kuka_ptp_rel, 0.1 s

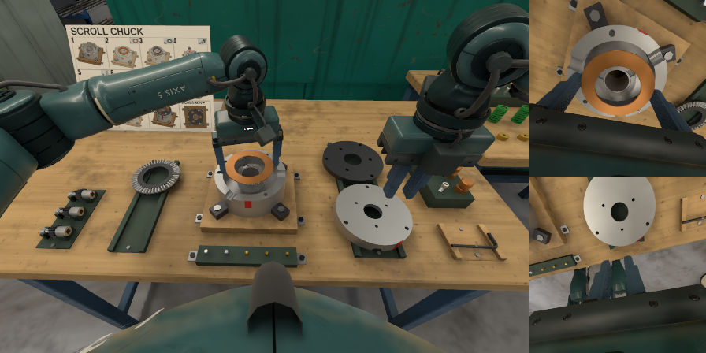R joints 102 56 -89 125 -78 96 -110, 358 -206 1040, 0 0 -100, -2 -100 1, 20. L joints 84 20 -80 89 -97 97 -99, 476 45 978, 1 0 -100, -21 98 0, 103. Torso joints 403. Base. Head 2 47. Camera 109 2 1331, 68 2 -73, 3 -100 0

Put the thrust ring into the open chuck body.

R: PTP_REL {A1 -0.02, A2 0.02, A3 -0.01, A4 -0.02, A5 -0.01, A6 -0.01, A7 -0.05}
L: PTP_REL {A1 -0.26, A2 -0.13, A3 -0.20, A4 -0.26, A5 -0.27, A6 -0.29, A7 -0.13}
L: GRIP(92.0)
